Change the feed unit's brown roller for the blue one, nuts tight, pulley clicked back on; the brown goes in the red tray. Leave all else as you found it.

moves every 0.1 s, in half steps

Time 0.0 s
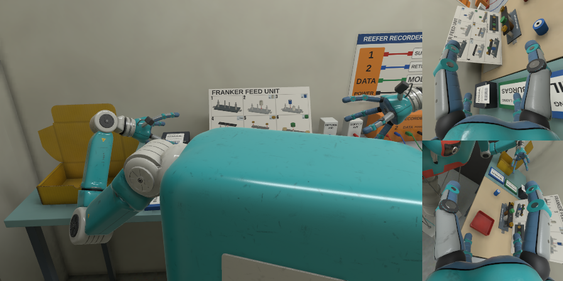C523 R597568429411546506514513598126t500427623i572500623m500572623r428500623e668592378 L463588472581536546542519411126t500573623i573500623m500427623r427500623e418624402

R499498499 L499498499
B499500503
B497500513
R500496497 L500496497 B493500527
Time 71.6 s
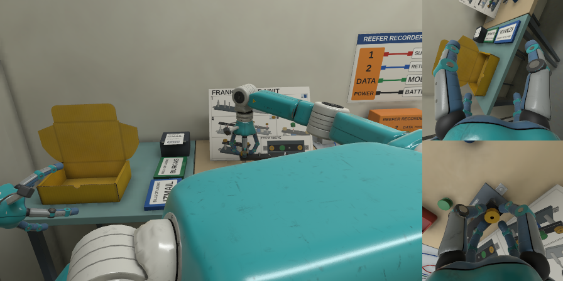C523 R528614485500600499516501599034t500476623i524500623m500524623r477500623e579566434 L410588382538536585586519453126t500573623i573500623m500427623r427500623e415624299

R500498497500604500500
R500496497501604501500r499500500
R501496499501604501500
R501498499500604500500
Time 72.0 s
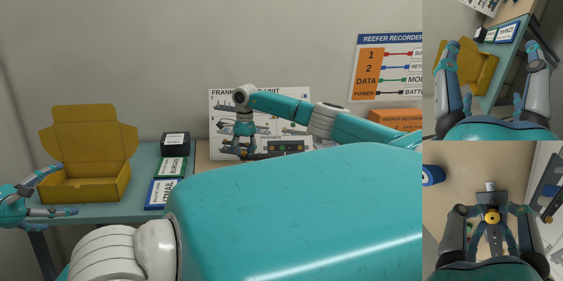C523 R528614484500600500581500559034t500476623i524500623m500524623r476500623e580567435 L410588382538536585586519453126t500573623i573500623m500427623r427500623e415624299

R500498500500604500500
R499496499500604500500
R501496499501604501500
R501498499501604501500
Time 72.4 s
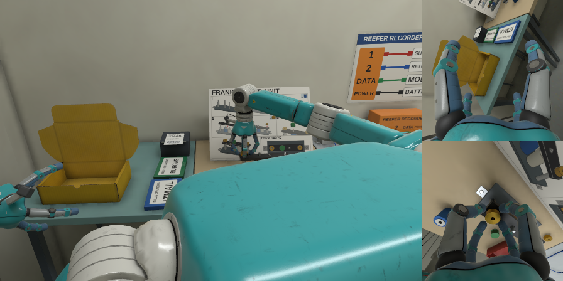C523 R528614484500600500599500485034t500476623i524500623m500524623r476500623e580567435 L410588382538536585586519453126t500573623i573500623m500427623r427500623e415624299

R501498499500604500500
R500498497500604500500
R499496499500604500500e494510497
R501498499500606500500
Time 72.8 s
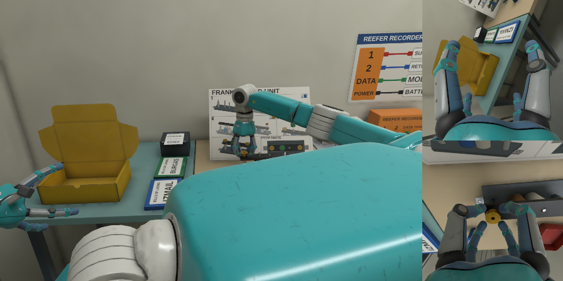C523 R528614484500600499560500420034t500476623i524500623m500524623r476500623e579568434 L410588382538536585586519453126t500573623i573500623m500427623r427500623e415624299

R501498499500606500500
R501496499500604500500
R501496499500604500500
R501498499501604499500
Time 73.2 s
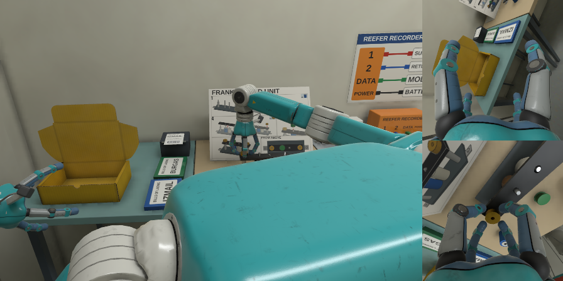C523 R528614485500600499485500401034t500476623i524500623m500524623r476500623e579569434 L410588382538536585586519453126t500573623i573500623m500427623r427500623e415624299

R500498500500604500500
R499498499500604500500
R500496497500604500500
R500496497500604500500
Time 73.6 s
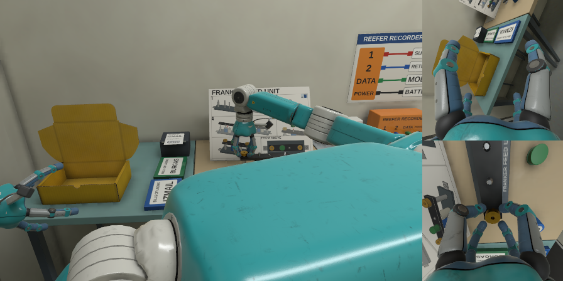C523 R528614484500600499420500440034t500476623i524500623m500524623r476500623e578570434 L410588382538536585586519453126t500573623i573500623m500427623r427500623e415624299

R501498499500604500500t500505500i496500500m500495500r505500500
R500498497500604500500r510500500e497512497
R500498497501590499500t500505500i496500500m500495500r504500500
R501498499501550499500t500505500i496500500m500495500r505500500
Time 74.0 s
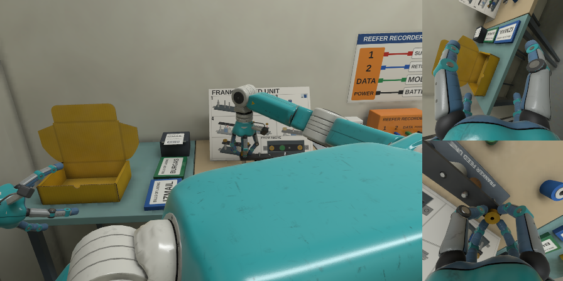C523 R528614484501600500400501504025t500480623i520500623m500519623r481500623e578571434 L410588382538536585586519453126t500573623i573500623m500427623r427500623e415624299

R501496499500500500500t500499500i496500500m500495500r500500499
R501496499500444500500t500499500i495500500
R501496499500406500500t500505498i496500498m500494497r506500497
R501496499500390500500t500512495i488500494m500487493r515500494
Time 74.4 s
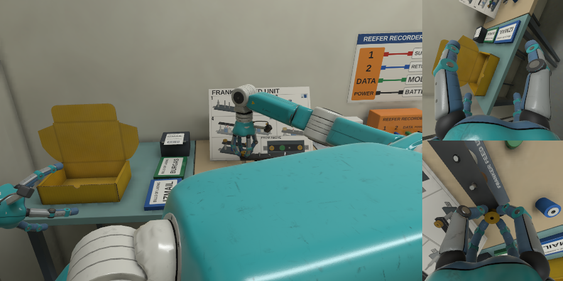C523 R528614484501600500409500459023t500481623i518500623m500518624r481500623e578571434 L410588382538536585586519453126t500573623i573500623m500427623r427500623e415624299

R503496500500388500500t500513494i485500492m500484491r517500492
R500496500500388500500r516500493
R500496500500388500500i485500492m500484492
R501494499500388500500t500512495i484500492m500484492r516500493
